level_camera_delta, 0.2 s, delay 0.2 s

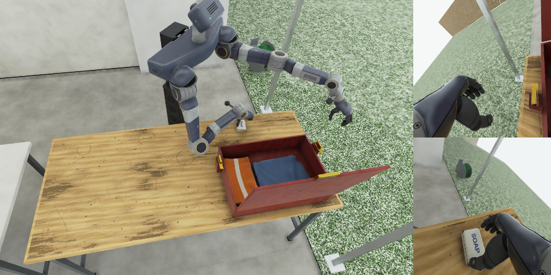R 261 1198 1045, -5 100 5, 65 0 76, 74, tips 15 2 125, 21 91 125, 4 92 125, -13 92 122, -27 91 108. L 736 998 883, 1 100 -1, -82 1 57, 52, tips 15 -14 124, 21 -80 125, 4 -81 126, -12 -80 122, -28 -83 109. Base. Camera 1262, 2 80 60, 100 -3 0

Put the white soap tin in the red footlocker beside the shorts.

R501501502500533500502t500499500i500501500m500500500r500501500l499502500 L500500500500500500501t500500500i500500500m500500500r500500500l500500500 B500500500
